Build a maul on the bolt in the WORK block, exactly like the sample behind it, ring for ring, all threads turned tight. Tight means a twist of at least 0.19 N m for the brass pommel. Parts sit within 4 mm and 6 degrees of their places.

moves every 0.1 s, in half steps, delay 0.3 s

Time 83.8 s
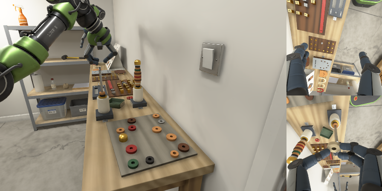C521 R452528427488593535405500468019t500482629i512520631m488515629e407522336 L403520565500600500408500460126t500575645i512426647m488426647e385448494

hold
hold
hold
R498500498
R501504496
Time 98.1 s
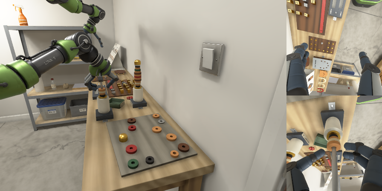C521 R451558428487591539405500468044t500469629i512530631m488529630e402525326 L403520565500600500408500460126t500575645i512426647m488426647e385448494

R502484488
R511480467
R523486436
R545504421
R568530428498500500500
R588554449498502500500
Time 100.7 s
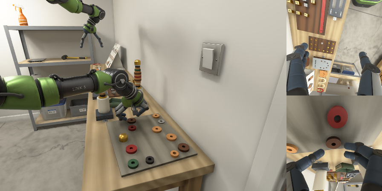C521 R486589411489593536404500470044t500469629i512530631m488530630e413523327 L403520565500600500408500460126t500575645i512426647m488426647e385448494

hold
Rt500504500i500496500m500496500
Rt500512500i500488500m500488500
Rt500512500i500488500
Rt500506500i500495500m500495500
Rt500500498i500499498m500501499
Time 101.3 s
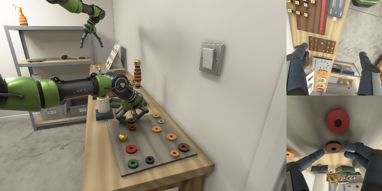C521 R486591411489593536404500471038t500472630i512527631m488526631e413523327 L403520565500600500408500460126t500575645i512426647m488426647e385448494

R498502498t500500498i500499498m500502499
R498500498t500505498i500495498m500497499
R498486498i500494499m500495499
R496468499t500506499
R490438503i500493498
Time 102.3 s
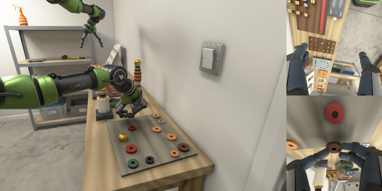C521 R483577412489593536404501470024t500479629i512523631m488517629e410524325 L403520565500600500408500460126t500575645i512426647m488426647e385448494

R453372520500498500500t500508496m500498499
R453372522i500489496
R448374523500498502500
R442380524500498502500
R427398531
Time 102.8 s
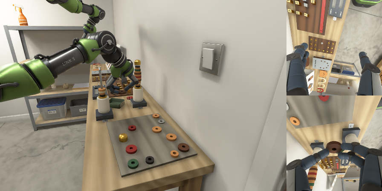C521 R474552417489593536405501470022t500480629i512523631m488514628e409524328 L403520565500600500408500460126t500575645i512426647m488426647e385448494

R414424537
R412454539
R421480532500498500500
R449498519
R475506507
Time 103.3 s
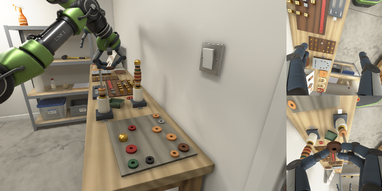C521 R458529425489593536405500469022t500480629i512523632m488514628e409522335 L403520565500600500408500460126t500575645i512426647m488426647e385448494

R492506501
R498504498
hold
hold
hold
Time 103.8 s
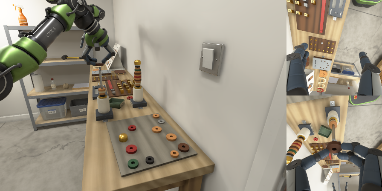C521 R451530428488593536405500468022t500480629i512523632m488514628e407522336 L403520565500600500408500460126t500575645i512426647m488426647e385448494

R499500496
R499504494
R501506494
R501508496
R501508496
R498510498
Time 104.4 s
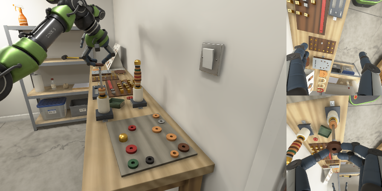C521 R451530428488593536405500468022t500480629i512523632m488514628e406522335 L403520565500600500408500460126t500575645i512426647m488426647e385448494

hold
R498504498
hold
Rt500507497i500488495
hold
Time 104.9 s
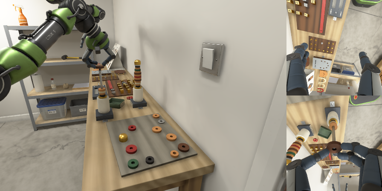C521 R451532428488593536405500468022t500480629i512523632m488514628e406523334 L403520565500600500408500460126t500575645i512426647m488426647e385448494

hold
R499510496
R499528496502500500500
R499556496504500503500
R499580496506500503500
R499594496506500503500
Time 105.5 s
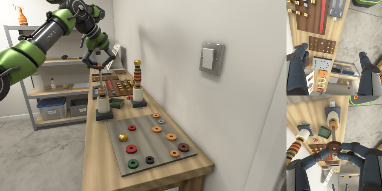C521 R451535428488593536405500468022t500480629i512523632m488514628e406523333 L403520565500600500408500460126t500575645i512426647m488426647e385448494

R499592496
R499574496
R499552496
R500528498
hold
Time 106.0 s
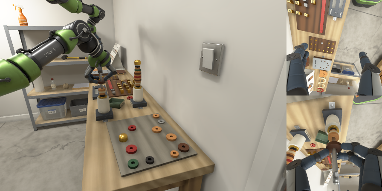C521 R451554427486591538405499468022t500480629i512523632m488514628e402525327 L403520565500600500408500460126t500575645i512426647m488426647e385448494

hold
R499500496
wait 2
Rt500504498i500494497
Rt500500501i500499500
Rt500498500i500502500m500502500
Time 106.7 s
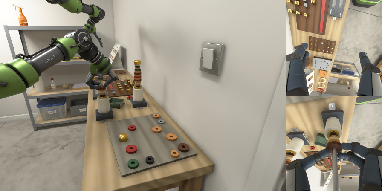C521 R451556428487591539405500468022t500480629i512523632m488514628e402525326 L403520565500600500408500460126t500575645i512426647m488426647e385448494

Rt500497500i500503500m500503500
Rt500495500i500505500m500505500
Rt500491500i500508500m500511501
R498498498t500489500i500505499m500512501
Rt500493500m500511502
Rt500497500
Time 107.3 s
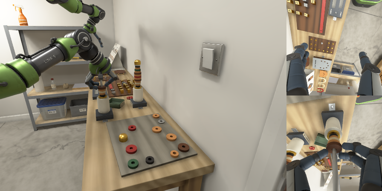C521 R451556427487591538405500468031t500475629i512527632m488519628e402525326 L403520565500600500408500460126t500575645i512426647m488426647e385448494

hold
hold
hold
R501492494
R501484490
R508480471
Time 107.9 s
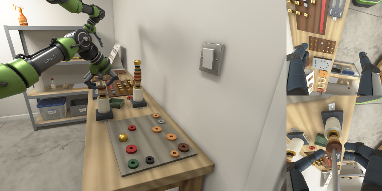C521 R451556427487591538405500468045t500468629i512530631m488529630e402525326 L403520565500600500408500460126t500575645i512426647m488426647e385448494

R518484444
R536496424
R562510418500502500500
R583524426
R597536440498504498500
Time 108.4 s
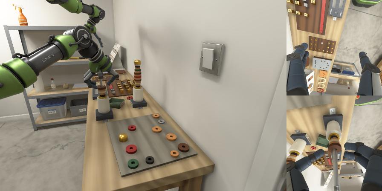C521 R454553420487591539405500468045t500468629i512530631m488529630e401526322 L403520565500600500408500460126t500575645i512426647m488426647e385448494

R603544451498504498500
R607546456498504498500
R607544458498504498500
R607544456498506498500
R607544456
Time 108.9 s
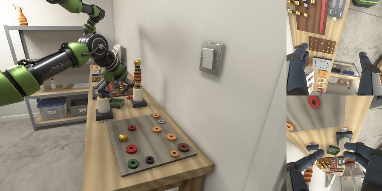C521 R475561407488592538405500470045t500468629i512530631m488529630e405526320 L403520565500600500408500460126t500575645i512426647m488426647e385448494

R607546456498506500500
R607546458
R605546458498504498500
R592548462498504498500
R573548469
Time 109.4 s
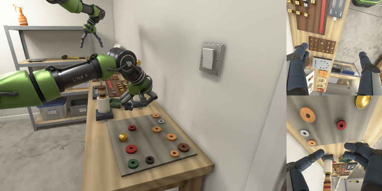C521 R501573398489592537404499473045t500468629i512530631m488529630e416523324 L403520565500600500408500460126t500575645i512426647m488426647e385448494

R547542478
R522532487
R507520493
hold
hold
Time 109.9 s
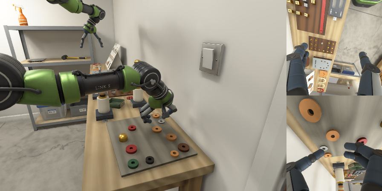C521 R513582393490592537403499475045t500468629i512530631m488529630e426519326 L403520565500600500408500460126t500575645i512426647m488426647e385448494

hold
R498508498
R496516497
R496530497
R496536497
R496534497
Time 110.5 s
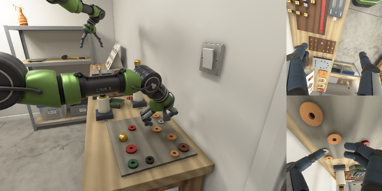C521 R514584393490593537403500475045t500468629i512530631m488529630e426519326 L403520565500600500408500460126t500575645i512426647m488426647e385448494

R498526498
hold
hold
hold
Rt500504500i500496500m500496500
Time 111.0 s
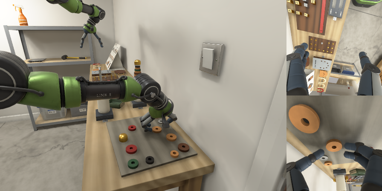C521 R513590393490593537403500475045t500468629i512530631m488529630e427519327 L403520565500600500408500460126t500575645i512426647m488426647e385448494

Rt500512500i500488500m500488500
hold
Rt500511500i500489500m500490500
Rt500500499i500500499m500501499
Rt500500498i500499498m500502499
R496502497t500503498i500496497m500500499
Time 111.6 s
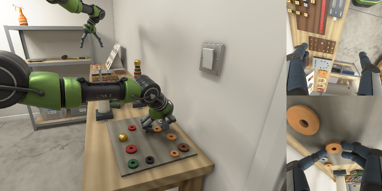C521 R513590393491593537403500475025t500479629i512523631m488519630e427518327 L403520565500600500408500460126t500575645i512426647m488426647e385448494

R496488497t500506498i500493498m500495499
R494472499t500507499
R483444506t500507498
R468422516t500505498m500499500
R448408527500498500500t500503499i500493498m500501501
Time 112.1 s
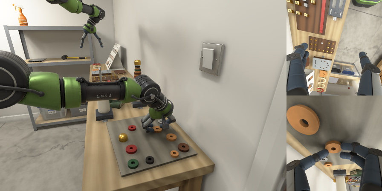C521 R513590393490593537403500475025t500479628i512523630m488518629e427519326 L403520565500600500408500460126t500575645i512426647m488426647e385448494

R431404535500496500500
R422404542t500505498m500500501
R419404544500496500500t500506497i500492497m500499499
R417404543t500507496m500498499
R419404544500496500500t500508496i500491497m500498499
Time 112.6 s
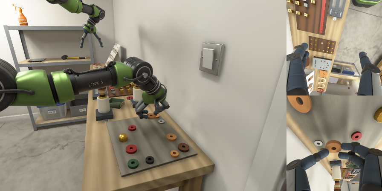C521 R504573398490593536403500474024t500479629i512523631m488516630e418522325 L403520565500600500408500460126t500575645i512426647m488426647e385448494

R418406541500496502500t500509495m500498499
R418404541500496502500i500490496m500498499
R418404541500496502500
R417404543502496500500t500508496
R415410545502496500500
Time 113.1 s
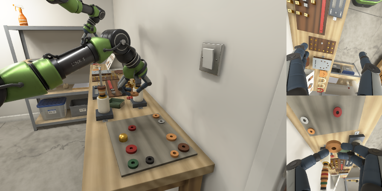C521 R486552408490593536404501472022t500480629i512523632m488514628e413523327 L403520565500600500408500460126t500575645i512426647m488426647e385448494

R411418548500496502500
R404436552500496502500t500507497
R402454551t500506498i500491497m500501501
R409474546t500503499i500493497m500503501
R424490538
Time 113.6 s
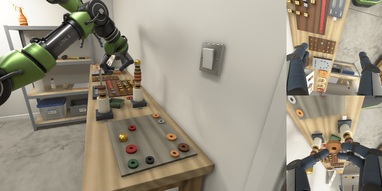C521 R466531420489593536405500469022t500480629i512523632m488513628e411522333 L403520565500600500408500460126t500575645i512426647m488426647e385448494

R451502522m500502501
R477508509t500504498
R492508499
R498504498
hold
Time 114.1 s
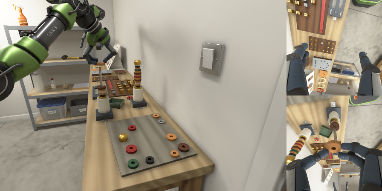C521 R451529428488593535405500468023t500479629i512523631m488516629e407522336 L403520565500600500408500460126t500575645i512426647m488426647e385448494

hold
hold
R498500498
R498504498
R496506497
R496508497
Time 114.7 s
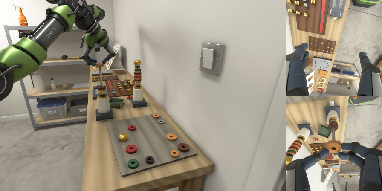C521 R451530428488593536405500468023t500479629i512523631m488516629e407522336 L403520565500600500408500460126t500575645i512426647m488426647e385448494

R498508498
R498508498
R498506498
hold
hold
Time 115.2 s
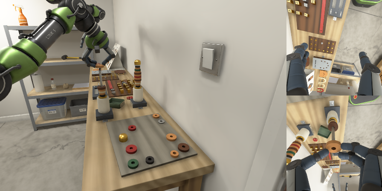C521 R451532428488593536405500468023t500479629i512523631m488516629e406522335 L403520565500600500408500460126t500575645i512426647m488426647e385448494

hold
R501510496
R501526496502500500500
R499552496504500501500
R499572496506500501500
R499586496506500501500
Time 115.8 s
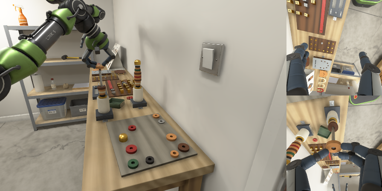C521 R451534428488593536405500468023t500479629i512523631m488516629e406523334 L403520565500600500408500460126t500575645i512426647m488426647e385448494

R499582496
R499566496
R498546498
R500526498
hold
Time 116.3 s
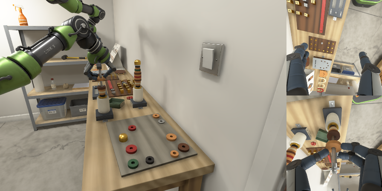C521 R451549428487591538405500468023t500479629i512523631m488516629e402525327 L403520565500600500408500460126t500575645i512426647m488426647e385448494

hold
hold
Rt500503498i500495499
Rt500501500i500498500
Rt500499500i500501500m500501500
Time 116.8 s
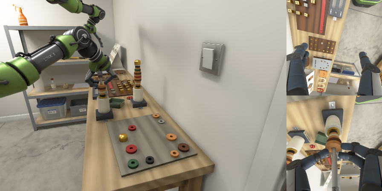C521 R451554428488591539405501468023t500479629i512523631m488516629e402525326 L403520565500600500408500460126t500575645i512426647m488426647e385448494

R498498498t500498500i500502500m500502500
Rt500496500i500504500m500504500
Rt500495500i500505500m500505500
Rt500490500i500507499m500512500
Rt500493500i500504499m500511501
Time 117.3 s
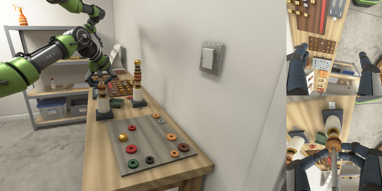C521 R451554428488591539405501468026t500478629i512524631m488517629e402525326 L403520565500600500408500460126t500575645i512426647m488426647e385448494

hold
hold
hold
hold
R499496496
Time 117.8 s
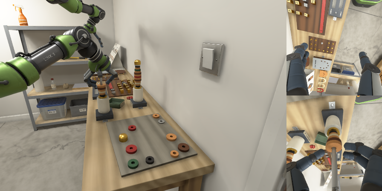C521 R451554428488591539405501468044t500469629i512530631m488529630e402525326 L403520565500600500408500460126t500575645i512426647m488426647e385448494

R501488492
R504482482
R514482455
R524488427
R537504404500502502500
R547518393500504500500
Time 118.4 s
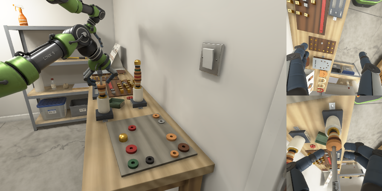C521 R453551424488591539405501468044t500469629i512530631m488529630e402525325 L403520565500600500408500460126t500575645i512426647m488426647e385448494

R555534392498508500500
R558544397498508500500
R562548399498510500500
R562550401498510500500
R562550399498510498500
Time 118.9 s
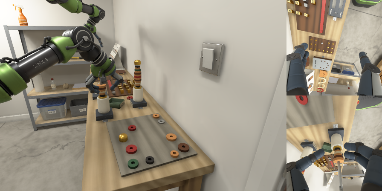C521 R464557402489592539404500472044t500469629i512530631m488530630e397527314 L403519565500600500408500460126t500575645i512426647m488426647e385448494

R560550399498510498500
R560552399498510500500
R562552399498510500500
R562552401496510499500
R559552405496510497500
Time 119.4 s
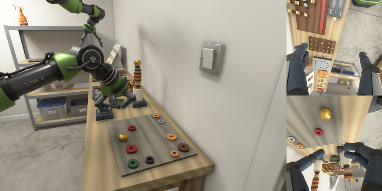C521 R476567383491592538402500478044t500469629i512530631m488530630e393528308 L403520565500600500408500460126t500575645i512426647m488426647e385448494

R547552422
R534548440
R519538464
R508528483
hold
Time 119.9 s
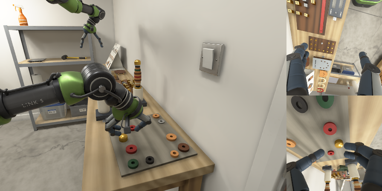C521 R488579365494593537401500484044t500469629i512530631m488530630e394528308 L403520565500600500408500460126t500575645i512426647m488426647e385448494

R500506498
hold
hold
hold
R498508498
R498518498
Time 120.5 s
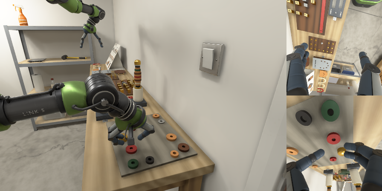C521 R489583363494593537401500484044t500469629i512530631m488530630e394528308 L403520565500600500408500460126t500575645i512426647m488426647e385448494

R498530498
R498538498
R498534498
R498526498
R498514498
hold
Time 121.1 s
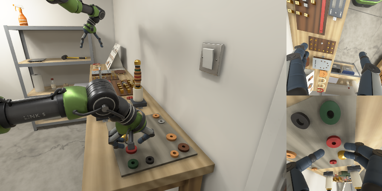C521 R489588363494593537401500484044t500469629i512530631m488530630e394528308 L403520565500600500408500460126t500575645i512426647m488426647e385448494

hold
hold
Rt500508500i500492500m500492500
Rt500512500i500488500m500488500
Rt500512500i500488500m500488500
Rt500501500i500499500m500499500
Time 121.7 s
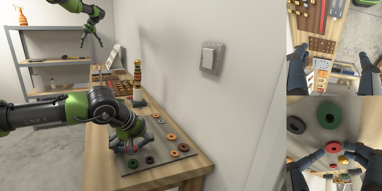C521 R489591363494593537401500484044t500469629i512530631m488529630e394528308 L403520565500600500408500460126t500575645i512426647m488426647e385448494

Rt500501498i500499498m500502499
Rt500500498i500499498m500503499
R498496498t500506498i500494498m500496499
R498482500m500495499
R493458507t500505499
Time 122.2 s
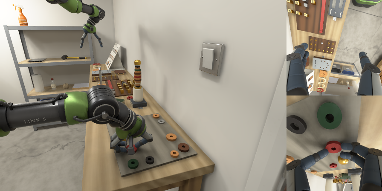C521 R489590363494593537401500484028t500478629i512523631m488521630e394528308 L403520565500600500408500460126t500575645i512426647m488426647e385448494

R485430522500498500500
R472412543500496500500
R461406563500494500500i500493497
R453406576502492500500
R451406580502492500500t500505498i500492497m500499500
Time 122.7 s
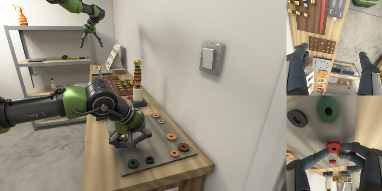C521 R487583366494593537401500484024t500479629i512523631m488517629e393528308 L403520565500600500408500460126t500575645i512426647m488426647e385448494

R451404582502492502500t500506497
R451404582500492502500t500507497i500491497m500498500
R449404582500492502500m500498499
R449406582502492500500t500508496i500490496
R449406582502492500500i500489496m500498499
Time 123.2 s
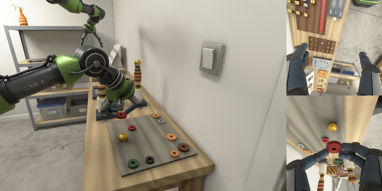C521 R477560384492593536402500478024t500479629i512524631m488516629e396528310 L403520565500600500408500460126t500575645i512426647m488426647e385448494

R449406582502492500500
R448408584500492502500
R448412586500490502500
R445424591
R440442597502494500500
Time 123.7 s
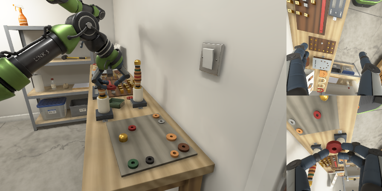C521 R466540403490593536404500472022t500480629i512524632m488514628e403526319 L403520565500600500408500460126t500575645i512426647m488426647e385448494

R441464593
R447484582
R460496559500498500500
R478506531
R493508509
